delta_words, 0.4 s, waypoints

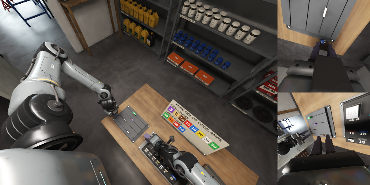R 51 754 99, -46 75 48, 44 66 -61, 17. L -188 845 281, 0 100 0, -61 0 -79, 29. Base. Camera 892, 0 88 48, 100 0 0

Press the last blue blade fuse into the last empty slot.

R left 4 up 4 away 5 tipaway 5 ccw 5 tipright 1 L right 0 B500500500
